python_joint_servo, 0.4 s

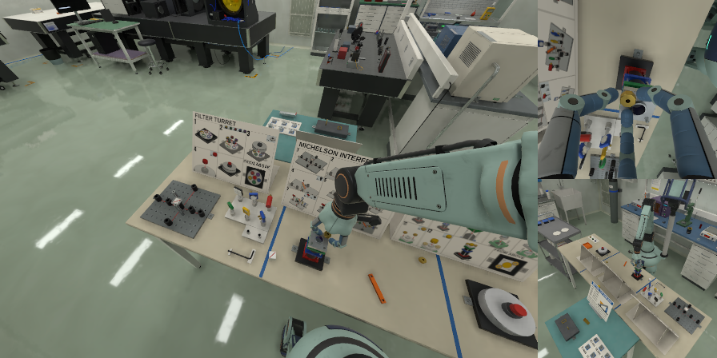R joints -24 5 133 -4 38 -133, 305 133 164, 0 0 -100, -94 34 0, 29, tips 0 -22 146, 20 11 147, -20 11 147. Torso joints 314. Base. Camera 41 235 699, 59 20 -78, 33 -95 0
arm.servo_j([-0.417, 0.087, 2.315, -0.061, 0.664, -2.327])
arm.gripper.move(0.029)
arm.move_thumb(0.000, -0.022, 0.146)
arm.move_index(0.020, 0.011, 0.147)
arm.move_middle(-0.020, 0.011, 0.147)
torso.move(0.314)
base.move(0.000, 0.000, 0.000)

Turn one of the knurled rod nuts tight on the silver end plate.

arm.servo_j([-0.415, 0.086, 2.317, -0.057, 0.659, -2.984])
arm.gripper.move(0.019)
arm.move_thumb(0.000, -0.018, 0.147)
arm.move_index(0.015, 0.009, 0.147)
arm.move_middle(-0.014, 0.009, 0.147)
